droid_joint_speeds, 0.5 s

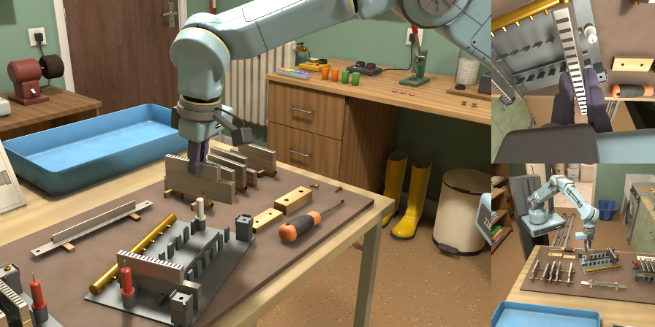R joints -10 52 -7 61 -18 73 10, 733 63 156, 11 -5 -99, -42 -91 0, 11. Torso joints 581. Base. Camera 616 791 476, 4 -92 -40, -100 -5 1

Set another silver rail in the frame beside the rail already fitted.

[-0.29, 0.40, -0.01, -0.77, -0.16, 0.47, -0.02, 1.00, 0.000, 0.000, 0.000, 0.000]
